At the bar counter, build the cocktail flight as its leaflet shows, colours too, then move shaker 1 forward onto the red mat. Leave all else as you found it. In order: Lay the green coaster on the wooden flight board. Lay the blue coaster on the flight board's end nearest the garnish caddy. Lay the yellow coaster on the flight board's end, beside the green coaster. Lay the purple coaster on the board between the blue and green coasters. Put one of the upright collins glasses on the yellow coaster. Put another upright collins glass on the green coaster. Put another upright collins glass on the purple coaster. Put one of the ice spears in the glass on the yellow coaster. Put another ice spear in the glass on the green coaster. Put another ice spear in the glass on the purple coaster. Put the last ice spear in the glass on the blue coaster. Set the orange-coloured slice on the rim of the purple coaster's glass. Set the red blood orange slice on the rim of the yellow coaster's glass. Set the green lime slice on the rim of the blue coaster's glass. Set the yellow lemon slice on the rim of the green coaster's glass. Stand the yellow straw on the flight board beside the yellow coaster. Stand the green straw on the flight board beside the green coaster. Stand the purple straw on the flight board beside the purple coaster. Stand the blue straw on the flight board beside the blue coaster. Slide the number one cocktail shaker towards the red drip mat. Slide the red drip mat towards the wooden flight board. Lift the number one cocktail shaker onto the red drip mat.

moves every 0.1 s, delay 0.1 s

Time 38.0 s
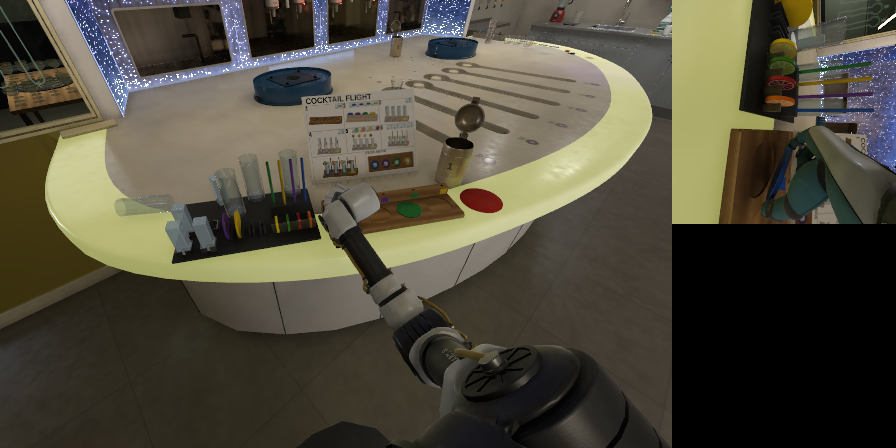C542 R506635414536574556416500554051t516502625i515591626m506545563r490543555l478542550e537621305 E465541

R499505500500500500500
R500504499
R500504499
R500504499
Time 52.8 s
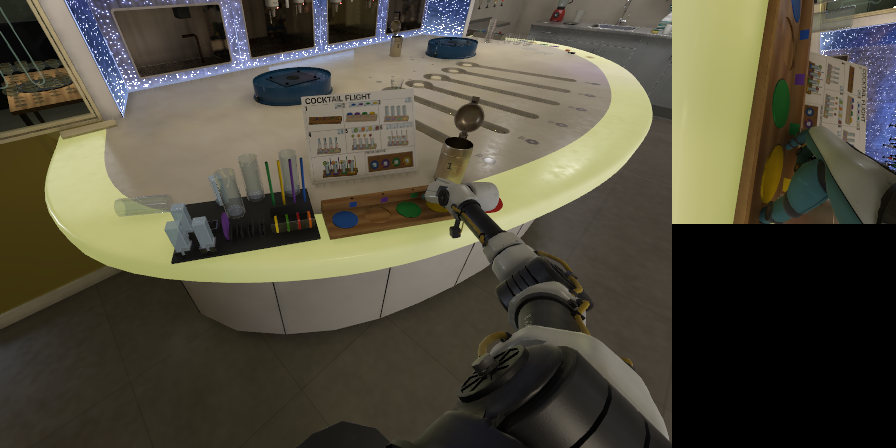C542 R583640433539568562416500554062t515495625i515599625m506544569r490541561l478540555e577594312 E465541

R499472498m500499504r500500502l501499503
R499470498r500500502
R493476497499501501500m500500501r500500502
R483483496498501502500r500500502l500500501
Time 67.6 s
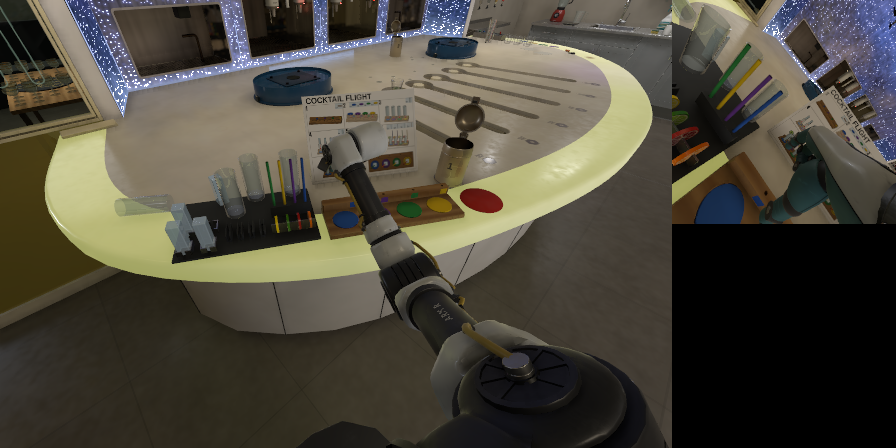C542 R500610423506597522450484585062t515495625i515599625m506544574r490540566l479539559e531603323 E465541

R449473503493512515500
R448473503493511515500
R448474502492511516500
R448475501492512516500
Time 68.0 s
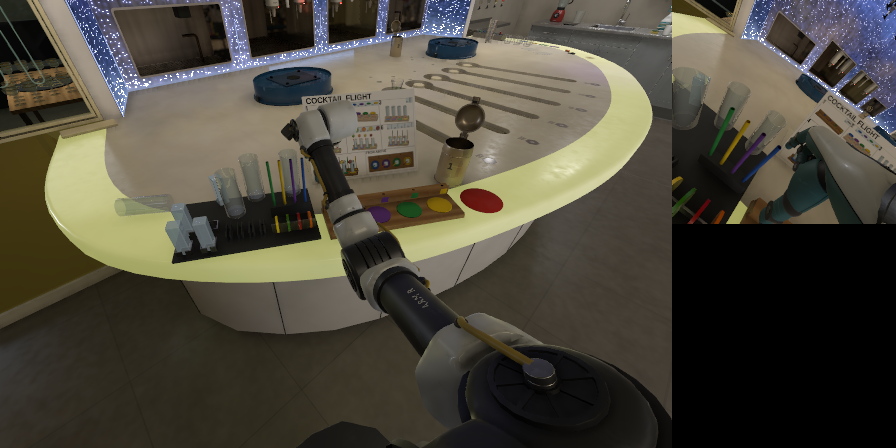C542 R479601425488599512468485593062t515494625i515599625m506544574r490540566l479539559e514594327 E465541

R450476500492512515500
R451478499493512515500
R453480498493512515500
R457483497493512515500
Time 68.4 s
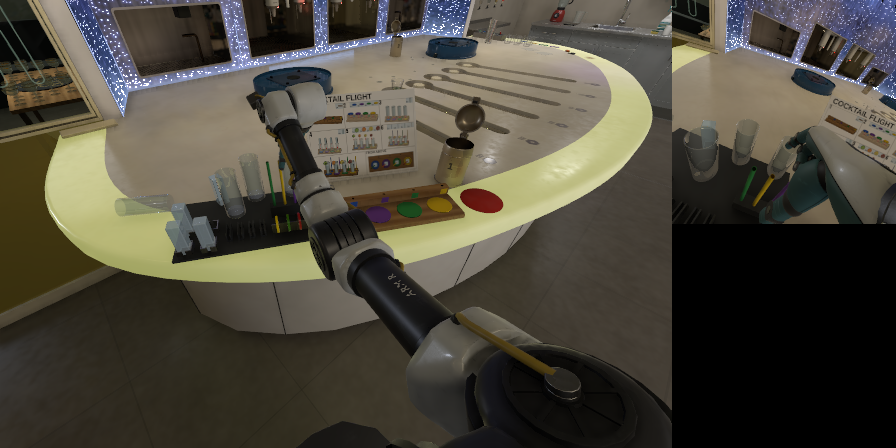C542 R459592425468595505486491599062t515494625i515599625m506544574r490540566l479539559e501582328 E465541

R461484496493511515500
R470489496494509512500
R479492496496506508500
R489495497498503504500
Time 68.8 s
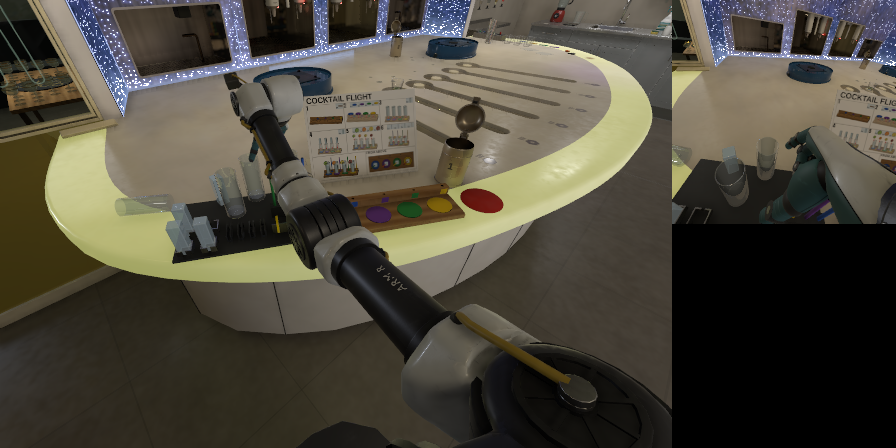C542 R445588425452588501501499600062t515494625i515599625m506544574r490540566l479539559e493574327 E465541

hold
R500498498
hold
hold
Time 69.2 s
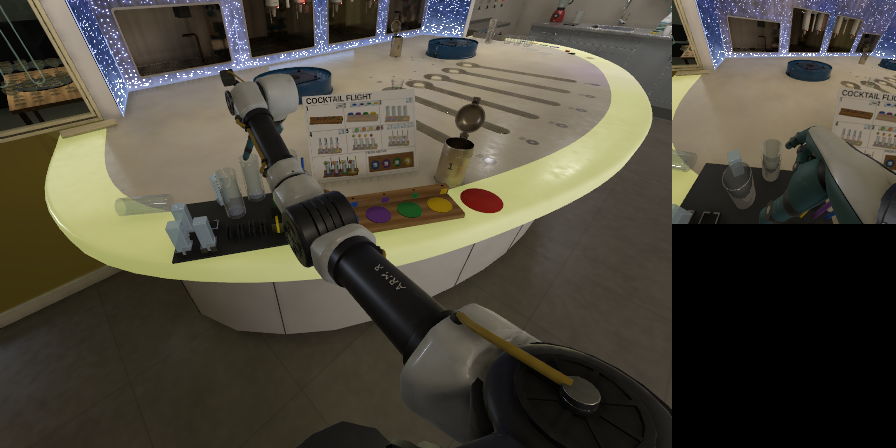C542 R443587425450587501503500600062t515494625i515599625m506544574r490540566l479539559e492572327 E465541

B502501498
B508505491
B518510482
B527514472
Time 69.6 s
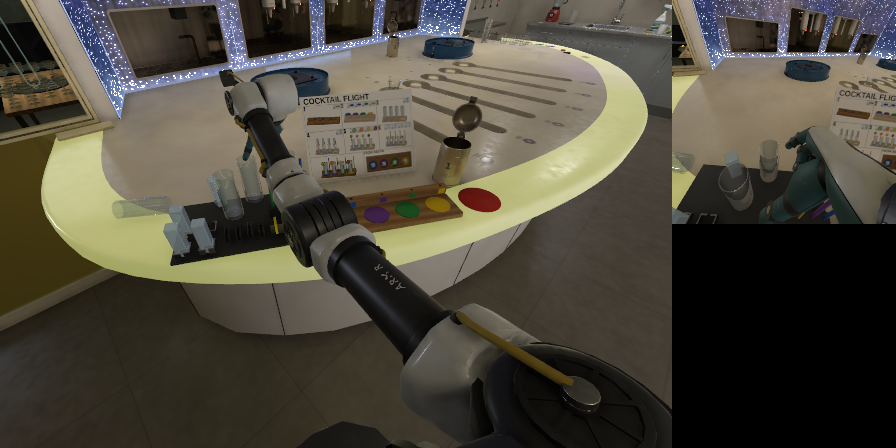C542 R442586425450587501503500600062t515494625i515599625m506544574r490540566l479539559e491572327 E465541

B534517465
B538520461
B541521458
B541521458
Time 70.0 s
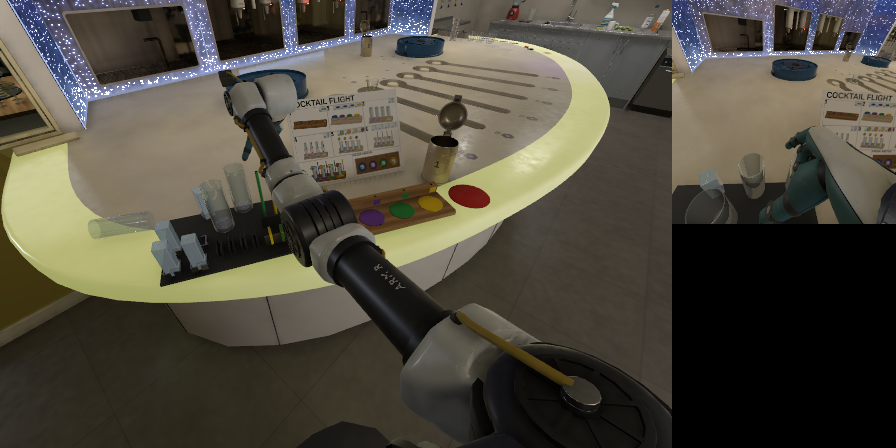C542 R442587425450587501503500600062t515494625i515599625m506544574r490540566l479539559e492572326 E465541

B537519461
B533517466
B526514473
B517510481
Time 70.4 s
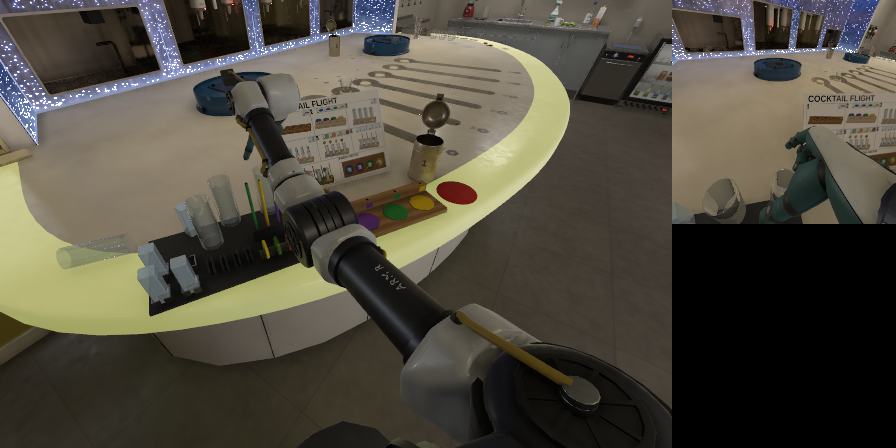C542 R443587425450587501503500600062t515494625i515599625m506544574r490540566l479539559e494572326 E465541

B508504491
hold
hold
hold
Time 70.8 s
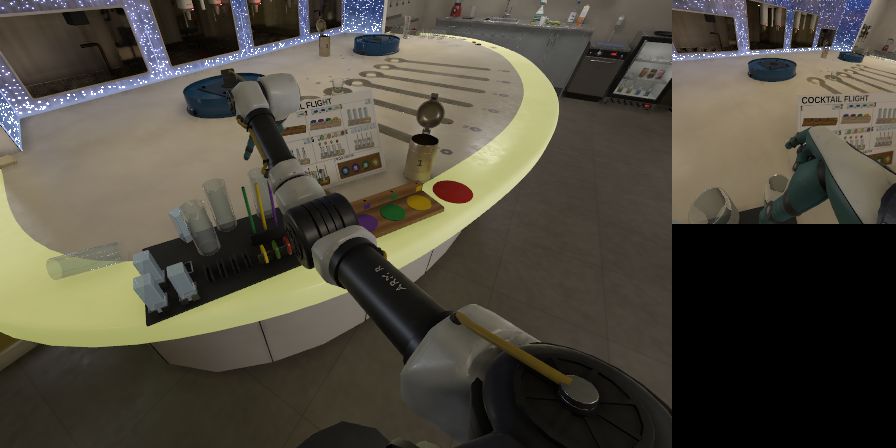C542 R444587424450587501503500600062t515494625i515599625m506544574r490540566l479539559e493573327 E465541

hold
hold
hold
hold
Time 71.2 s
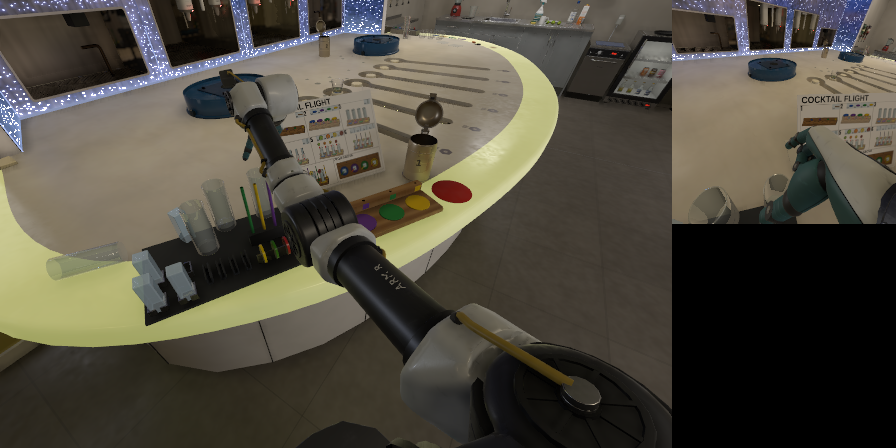C542 R443587425450587501503500600062t515494625i515599625m506544574r490540566l479539559e492572327 E465541

hold
hold
hold
hold
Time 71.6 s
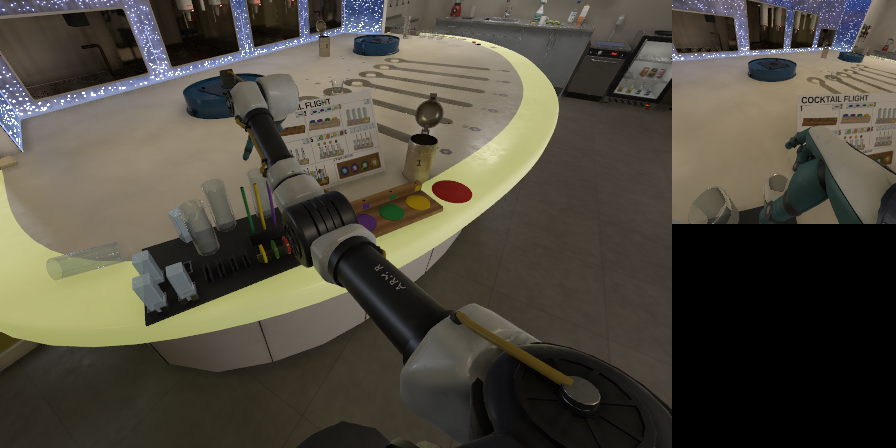C542 R443587425450587501503500600062t515494625i515599625m506544574r490540566l479539559e492572327 E465541

Ri501501500m500500502
Rt500498499i503503500m499503518
Rt500495499i506505500m499520540
Rt500494498i507505499m500544545
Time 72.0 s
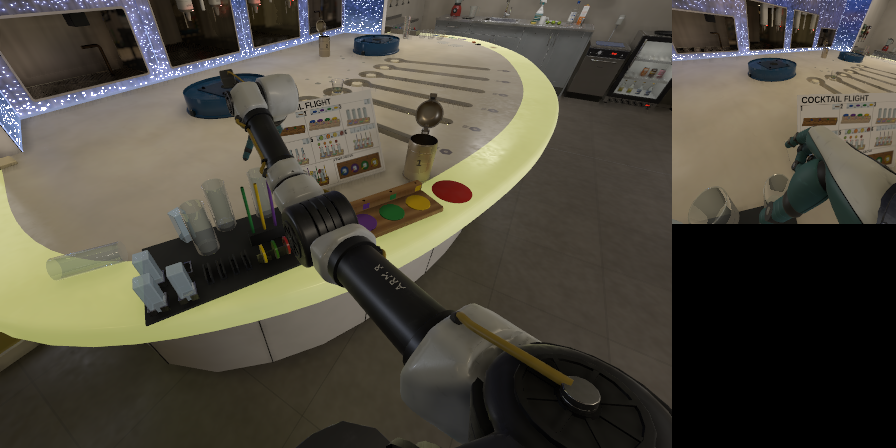C542 R443587425450587501503500600065t515494624i517602625m505544587r490540566l479539559e492572327 E465541

Rm501553530
Rm501540510
Rm501522500
Rt500499500
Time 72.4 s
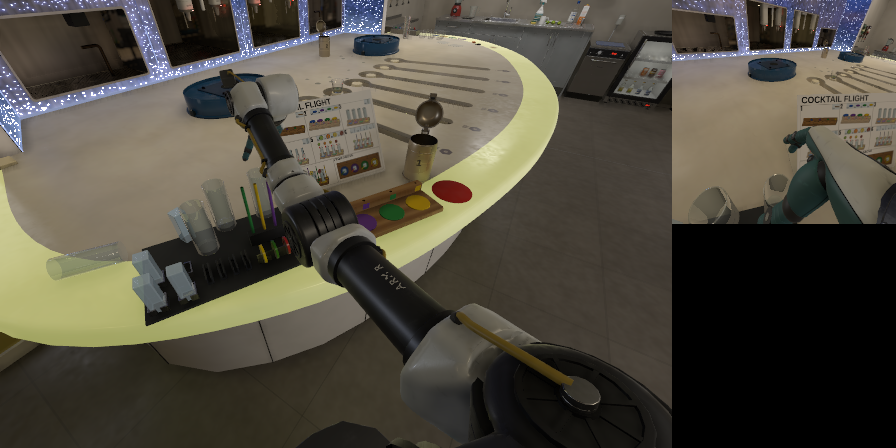C542 R443587425450587501503500600096t515488623i523606624m506601626r490540566l479539559e492572327 E465541

hold
hold
hold
R500507498t500507502i500496501m500496500
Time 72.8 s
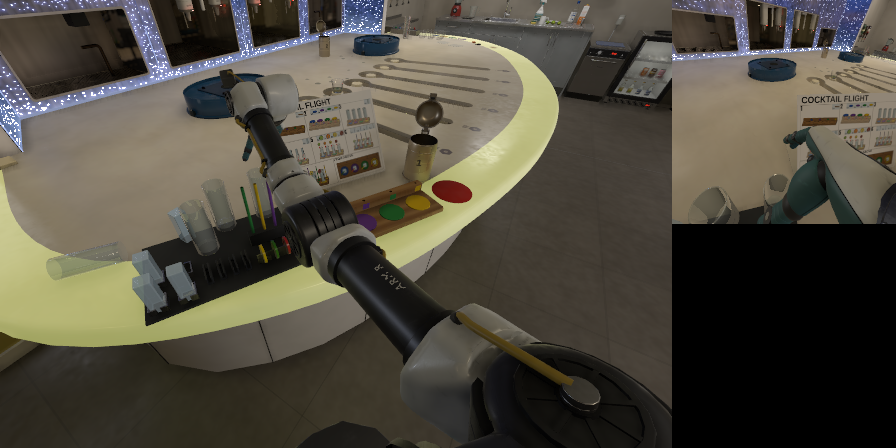C542 R443587425450587501503500600096t515487623i523606624m506606625r490540566l479539559e492572327 E465541

R501518499t500510502i500488501m500488500
R502531499t500509501i500488501m500488500
R503536500500501501500t500505500i500496500m500495500
R502537499t500503500i500498500m500496500
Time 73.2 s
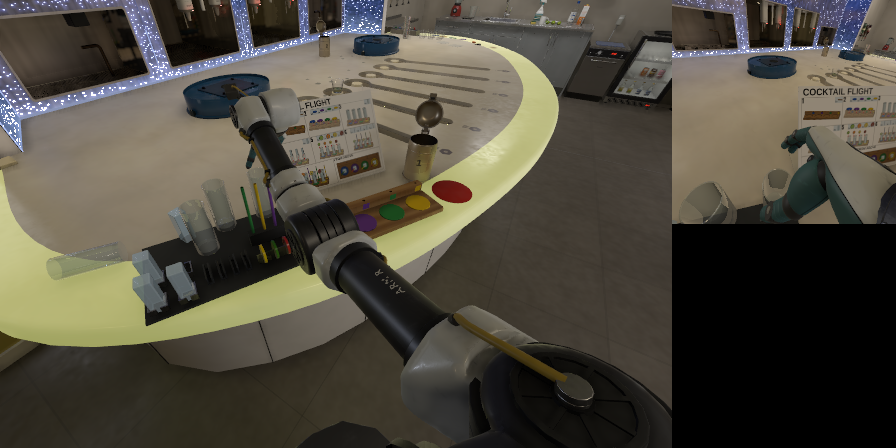C542 R443596425450587501503500600082t515497625i523594626m506595625r490540566l479539559e493576327 E465541

R501532499i500499500m500499500
R500525498t500506501i500496500m500496500r500500499l500500499
R500519498t500502500i501500500m500499500r499500500l501500500
R500510498t500505500i500498500m500497500r500500499l501500499
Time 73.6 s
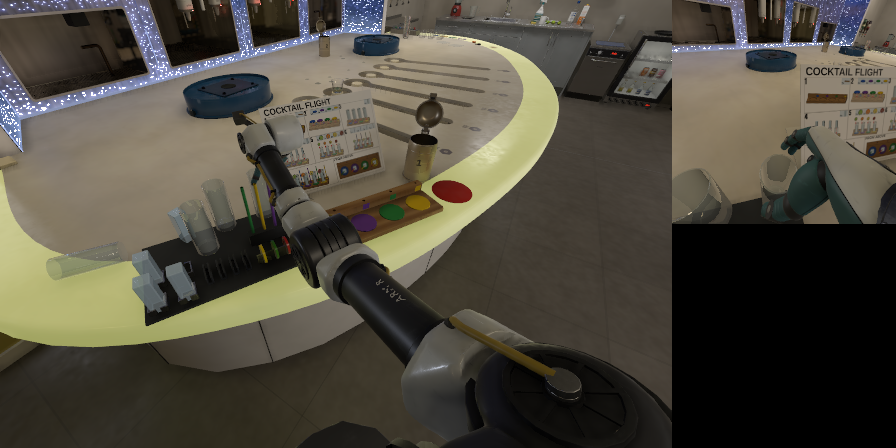C542 R444608425450586501503500600075t515502625i523592626m506592625r490540565l478539559e494582325 E465541

Rt500499500i500499500m500499500r500500501l500500501
Rt500498500i500501500m500501500
Ri500501500
hold
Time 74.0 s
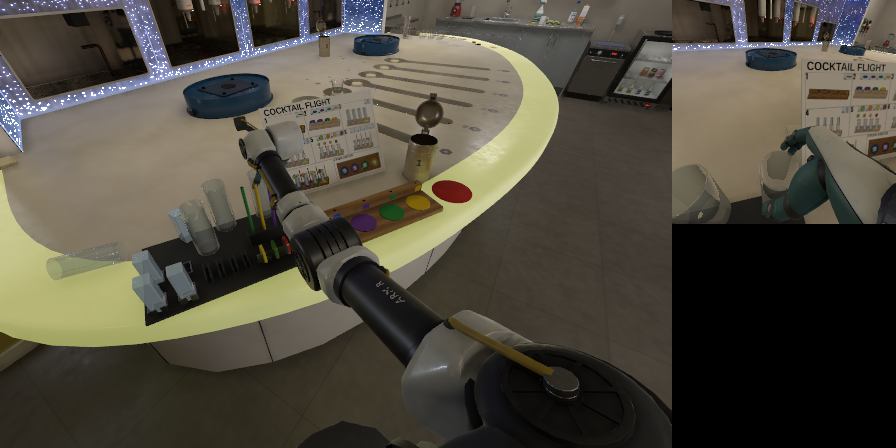C542 R444610425450586501503500600075t515502625i524592626m506592625r490540566l478539560e494583325 E465541

Rt500509500i500489500m500488500
Rm500488500
Rt500509500i500490500m500488500
Rt500508500i500494500
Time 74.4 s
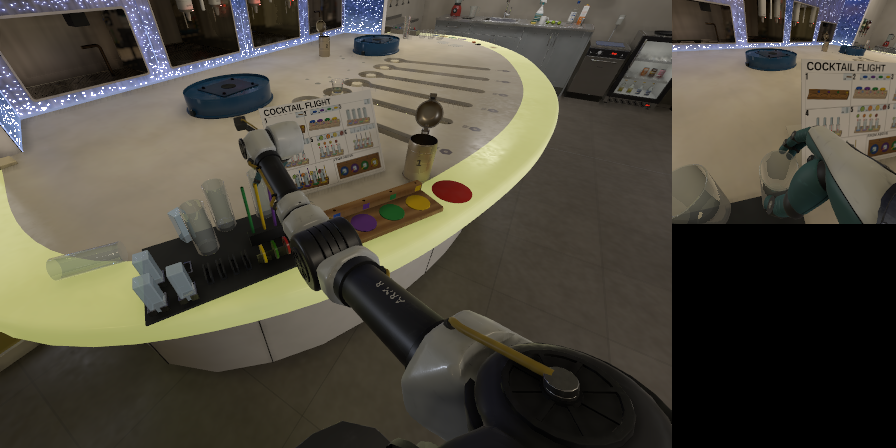C542 R444610425450586501503500600058t515509625i524582626m506582625r490540566l478539560e494583325 E465541

Rt500508500i500495500m500499500
Rt500499499i500499499m500498499
Rt500503499i500497499m500496498r500500498l501501498
Rt500508499i499495499m500493498r500500497
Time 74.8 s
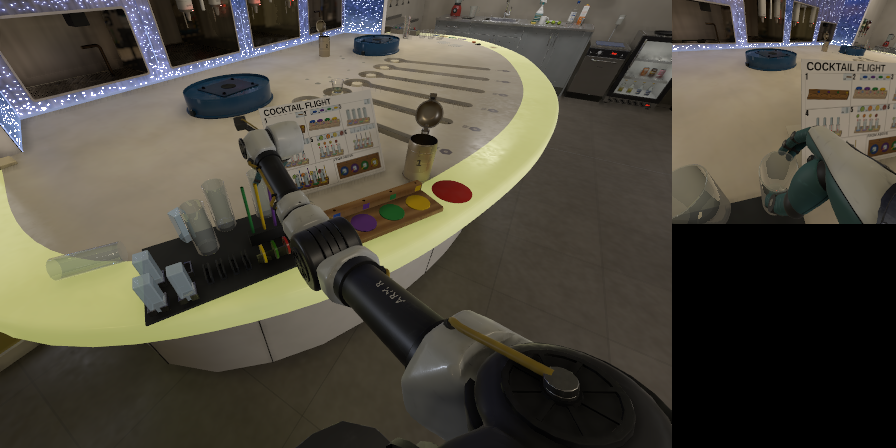C542 R444610425450586501503500600055t515510625i524580625m506579625r490540566l478539560e494583325 E465541

Rt501510500m500495500r500500497l501500497
Rt501512499i499494500m500493500r500500497l501500497
Rt501512499r500500497
Ri500493500r500500497l500500498
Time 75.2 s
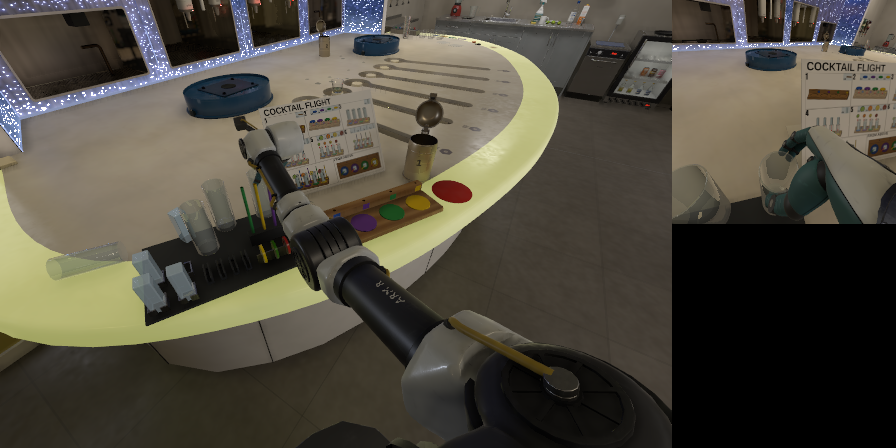C542 R444610425450586502503500600053t515511624i523579625m506578626r490540562l479539556e494583325 E465541

Rr500500497l500500498
R500497498
R500490498r500501497l500501498
R501482498
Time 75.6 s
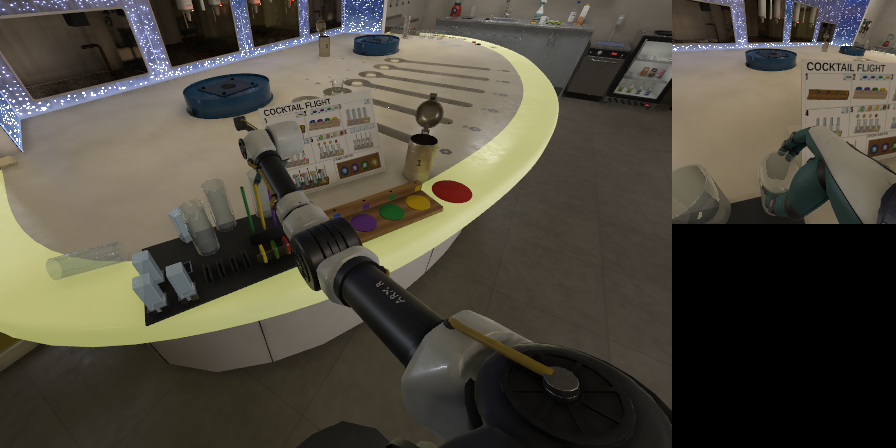C542 R444610425450587502503500600053t515511624i524579626m507578626r490540559l479540554e494583325 E465541

R507479499501502500500
R517483500500503500500i499494499r500501499l500501498
R531485501500505500500
R544483503500507500500
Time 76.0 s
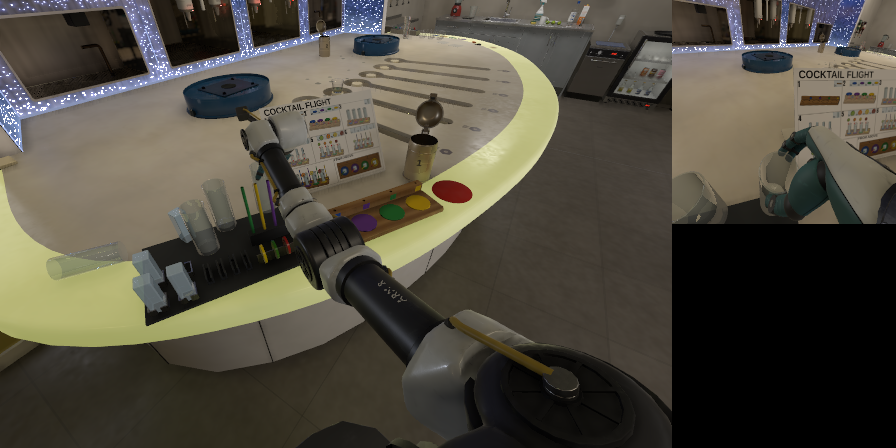C542 R448604426450587503506500600053t515510624i524578626m507578626r490541557l478541551e496583325 E465541

R554484504500509500500t502512499r499501499
R557485504500510500500
R559486502500511500500
R558487501500511500500
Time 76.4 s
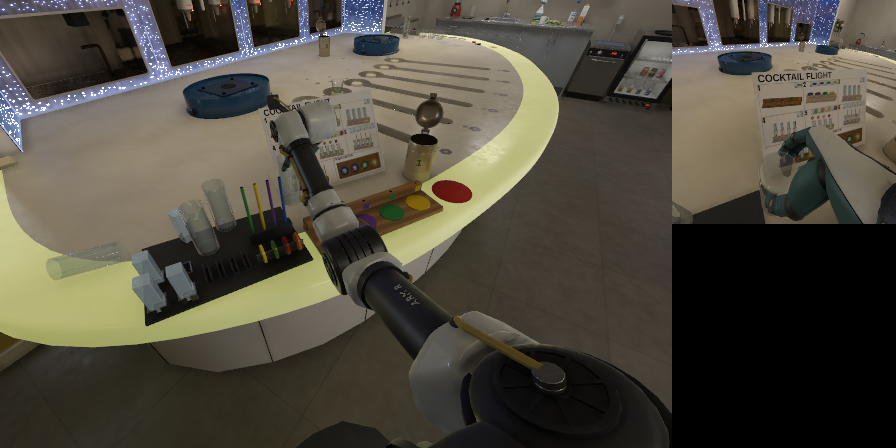C542 R469599428451586510519500598053t516510624i524578625m506578626r490542556l478541551e506589327 E465541

R559489501500512499500
R559491501500513499500
R559493500500513500500
R560495500500513500500
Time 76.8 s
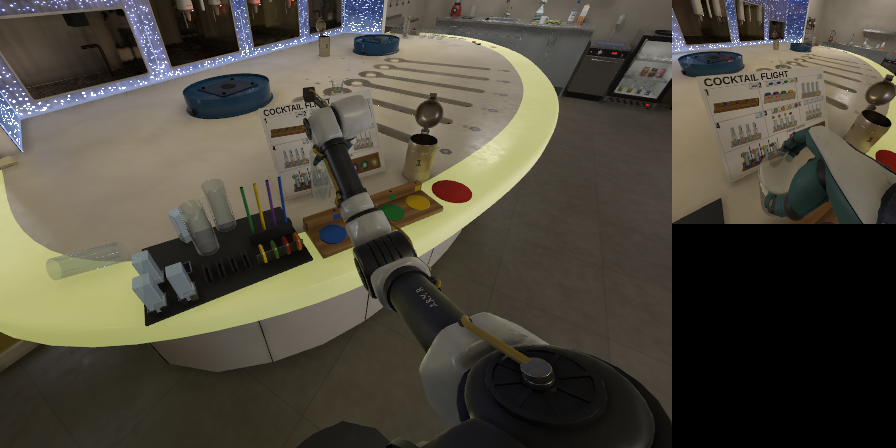C542 R492596429453587518535500594053t516510624i524578625m506578626r490542556l478541551e519594328 E465541

R561496500500512500500
R559496501500512500500
R559497501500512500500
R559498501500511500500
